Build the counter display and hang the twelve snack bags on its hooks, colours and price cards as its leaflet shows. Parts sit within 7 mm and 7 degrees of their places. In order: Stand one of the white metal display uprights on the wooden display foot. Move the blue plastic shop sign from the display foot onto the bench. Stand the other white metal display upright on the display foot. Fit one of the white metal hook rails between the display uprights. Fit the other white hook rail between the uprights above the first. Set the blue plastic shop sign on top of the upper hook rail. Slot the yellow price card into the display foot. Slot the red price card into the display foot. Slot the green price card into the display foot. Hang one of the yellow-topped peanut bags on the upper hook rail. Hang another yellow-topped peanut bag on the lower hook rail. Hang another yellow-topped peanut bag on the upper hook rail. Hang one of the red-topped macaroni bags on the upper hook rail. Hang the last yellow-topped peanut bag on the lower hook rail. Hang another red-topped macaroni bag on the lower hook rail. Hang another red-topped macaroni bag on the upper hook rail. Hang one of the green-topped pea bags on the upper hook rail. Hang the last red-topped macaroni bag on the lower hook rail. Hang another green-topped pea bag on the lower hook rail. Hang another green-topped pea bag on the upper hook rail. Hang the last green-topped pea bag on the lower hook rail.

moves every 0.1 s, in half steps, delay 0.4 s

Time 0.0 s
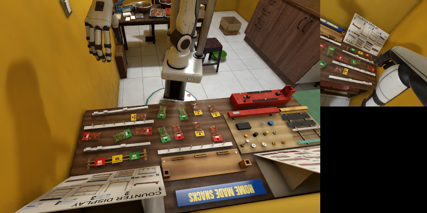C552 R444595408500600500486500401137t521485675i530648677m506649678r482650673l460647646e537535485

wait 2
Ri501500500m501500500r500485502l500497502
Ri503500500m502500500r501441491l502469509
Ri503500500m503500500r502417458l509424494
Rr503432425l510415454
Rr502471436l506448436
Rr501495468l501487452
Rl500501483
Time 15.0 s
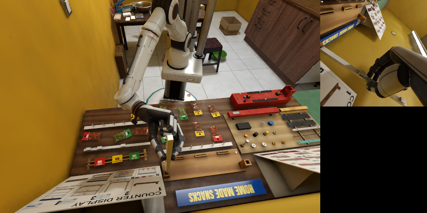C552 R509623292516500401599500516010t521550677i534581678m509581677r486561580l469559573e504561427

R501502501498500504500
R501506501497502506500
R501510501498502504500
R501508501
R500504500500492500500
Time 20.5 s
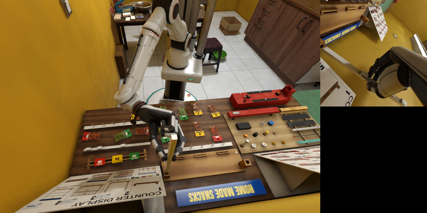C552 R509623292517499402598505517010t521550677i534581678m509581677r486561580l469559573e504561427

R499508501
R499504501499494499500
R497502503499490499500
R501502501500504500500
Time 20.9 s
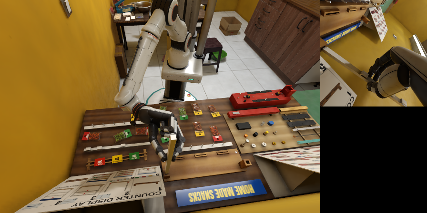C552 R509625292518497402598505518010t521550677i534581678m509581677r486561580l469559573e503562426

R507500502500520500500
R504498504500504500500t504512496
R496500504500484500500
R494502500500494500500
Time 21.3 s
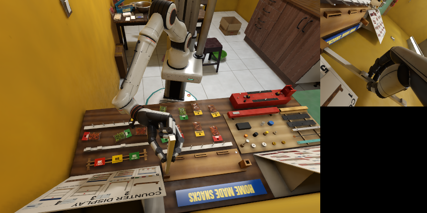C552 R508627292521496402598504521010t521550677i534581678m509581677r486561580l469559573e502565424

R504502502500514500500
R507500505500512500500
R501504504500498500500
R496504501500494500500
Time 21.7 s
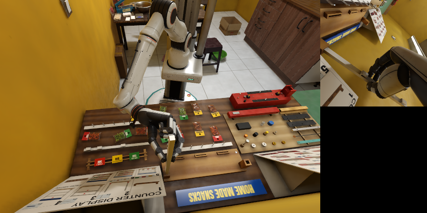C552 R509627292520496402598504520010t521550676i534581678m509581677r486561580l469559573e502565424

hold
hold
hold
hold
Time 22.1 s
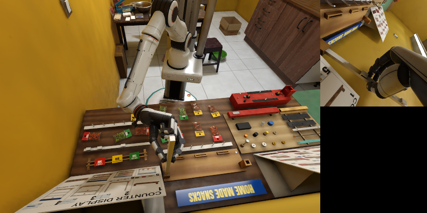C552 R509628292516496401599504516010t521550676i534581678m509581677r486561580l469559573e503563425

R501514501
R501532501
R501542501
R499538501
R499528501
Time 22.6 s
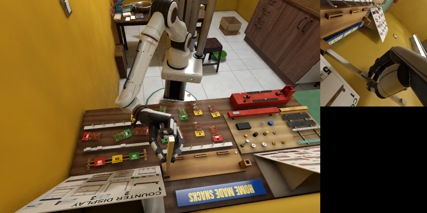C552 R509628292517496402598504517010t522550676i534581678m509581677r486561580l469559573e503564425

R500518503
R500506503
hold
hold
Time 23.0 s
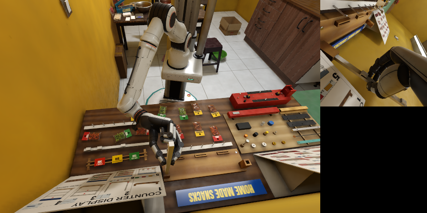C552 R509637292517496402598504517010t522550676i534581678m509581677r486561580l469559573e501568422

Rt502509498i499494498m500497499
Rt501503499i500498499m500499499
R501500504t500499500i500501500m500501500
Rt500499500i500501500
Rt500499500i500502500m500502500
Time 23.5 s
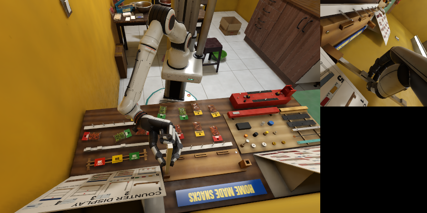C552 R509639292517496402598504517010t522550676i534581678m509581677r486561580l469559573e501569421

Rt500498500i500503500m500503500
Rt500494500i500507500m500506500r500499502l500499502
Rt500494500i499508500m500508500r500498506l500500504
Ri499505500r500498505l500499505
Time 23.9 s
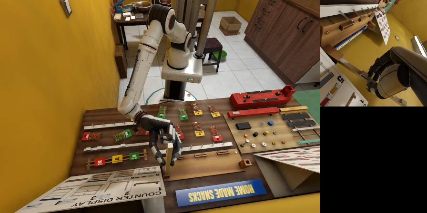C552 R509639292517496402598504517013t521548677i534583678m509582678r486561580l469559573e501569421

Rr500498509l502497508
Rl502497505
Rr500499506l501498504
Rr500500503l500500503
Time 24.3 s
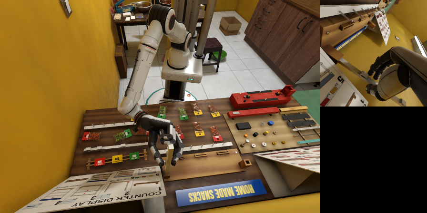C552 R509640292517496402598504517024t521543677i534589678m509588677r486559582l468559575e501569421

Rr500500502
R500498506
R500498508r500500501l501500501
R498498513
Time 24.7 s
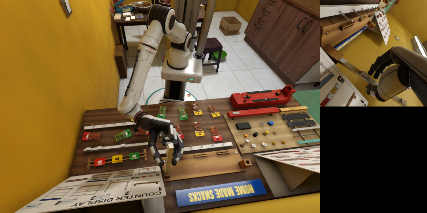C552 R509640292517496402598504517028t521542676i533591678m509591677r486557591l470556582e501569421

R496498528
R494498544
R492498548
R494500544
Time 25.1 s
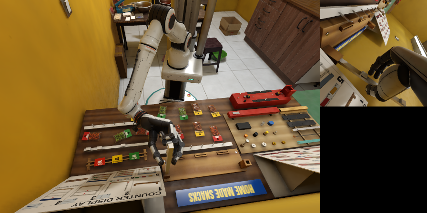C552 R509640293517496402598504517028t521542677i533591678m509591677r486557594l470556585e501569421

R497500527
R500498508
hold
hold
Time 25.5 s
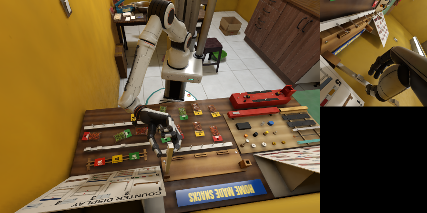C552 R507640302517496402598504517028t521542677i533591678m509591677r486557594l470556585e500565425

R502466496502504496500t500497500i500503499m500503500
R503432486506512489500t500492500i500508499m500508500
R510404475512524478500t500487500i500514500m500513500
R514396468517534468500t500484500i500516500m500516500
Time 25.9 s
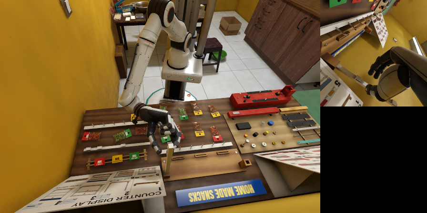C552 R507640304517496402598504517028t521542677i533591678m509591677r486557594l470556585e500564426

R517404471520536463500t500483500i500517500m500517500
R518420478520536460500t500482500i500517500m500517500
R522440485522534459500t500482500i500517500m500517500
R524454491525532459500t500482500i500517500m500517500
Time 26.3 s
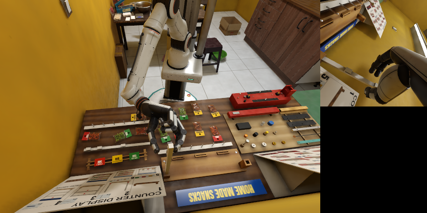C552 R507625299504502400600491504050t521531677i533602678m509602677r486557594l470556585e505557431

R526470498526532460500t500483500i500517500m500517500
R530482503526532460500t501485500i500514500m500517500
R535496506529530460500t501490500i500511500m500512500
R539508510532528460500t500494499
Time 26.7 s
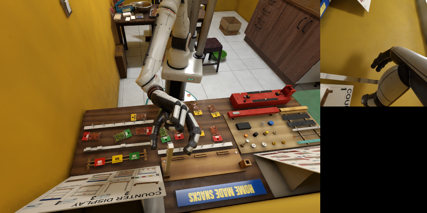C552 R510610294482522404590464475095t521508677i533625678m509625678r486557594l470556585e517546443

R542520513531526463500
R547530514536526465500
R553538514538526468500t500499500
R562544514540524469500
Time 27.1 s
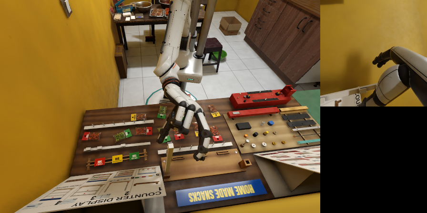C552 R516609294472546416570450449131t521491677i534643678m509643678r486557594l470556585e526541452

R569554513544524471500
R572562508547522474500
R579568501548518478500
R585578496548516481500
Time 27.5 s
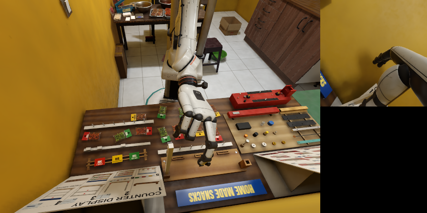C552 R528618299474577441540453421136t521488676i534645678m509645678r486557594l470556585e531539456

R584584486543512482500
R579590477539508483500
R568596471533504486500
R557598467529502487500
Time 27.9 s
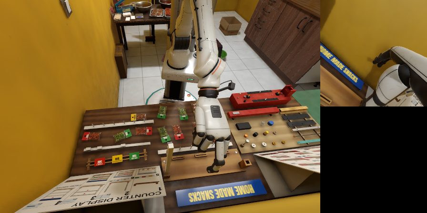C552 R542632301482594472521476405136t521488676i534645678m509645678r486557594l470556585e535543447

R538586471517500490500
R522568477509500492500
R506536489
hold
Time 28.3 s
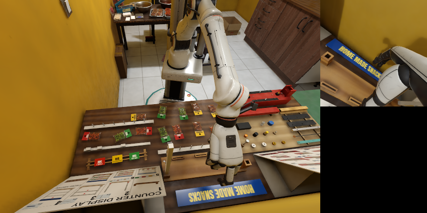C552 R561652298492600505513506401136t521488676i534645678m509645678r486557594l470556585e541557426

R496494501
R497496503499500499500
hold
hold
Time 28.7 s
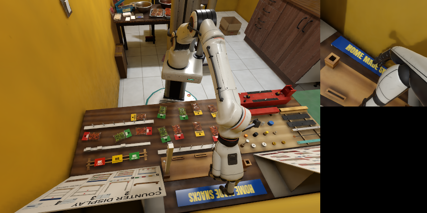C552 R567668294497599516513516402136t521488676i534645678m509645678r486557594l470556585e543570414

R499498501
hold
R499506496
R502520485501500501500
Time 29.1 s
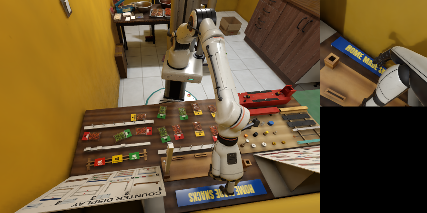C552 R567667294498599515514515402136t521488676i534645678m509645678r486557594l470556585e543569414

R502532482
R502536487
R499530496
R499520501499502499500
R498510507
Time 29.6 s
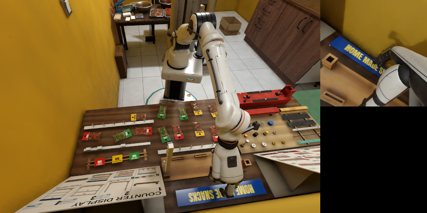C552 R568671291497599516513516402136t521488676i534645678m509645678r486557594l470556585e543572412

R498506513500500500500
R496504520
R496504525
R496504528m500498501
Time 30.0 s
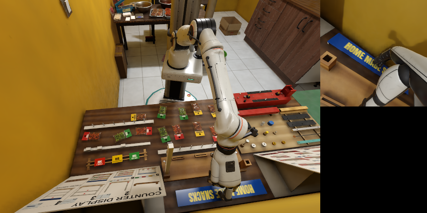C552 R568676290498599516513516402136t521488676i534645678m509645678r486557594l470556585e544576409

R497504530m500497501
R496504531
R496504531m500496501
R494502527
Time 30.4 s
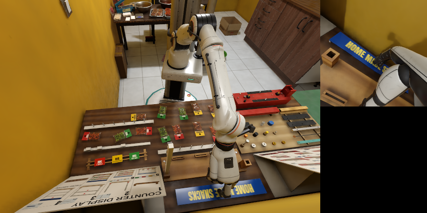C552 R567677293497599514513515402137t521488676i534645678m509647677r486557594l470556585e544573411

R496502522
R496504517m500497501
hold
hold
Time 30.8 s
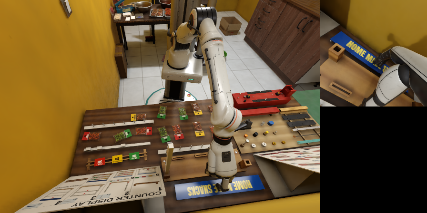C552 R567677298497599514513514402136t521488676i534645678m509646678r486557594l470556585e543568415

hold
hold
R500502506
R500498503
R499494499
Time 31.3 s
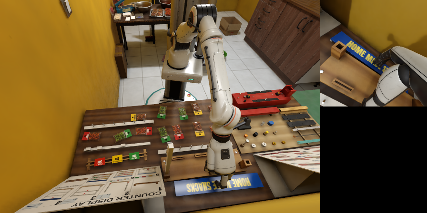C552 R566676300497599514513514402136t521488676i534645678m509645678r486557594l470556585e543566416

R499490484m500499500
R499488469
R501492459m500502499
R503496459
R503500468
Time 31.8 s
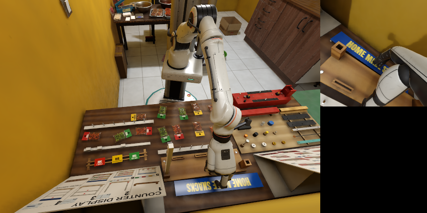C552 R567676300497599515513515402135t521488676i534645678m509643679r486557594l470556585e543567416

R501502477
hold
R499498499
hold
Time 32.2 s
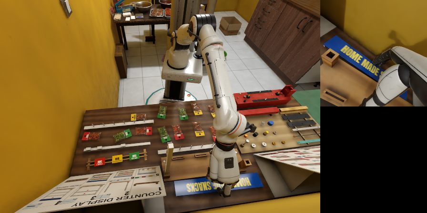C552 R567675292497599517513517402136t521488676i534645678m509644678r486557594l470556585e544574410

hold
hold
hold
R497498503
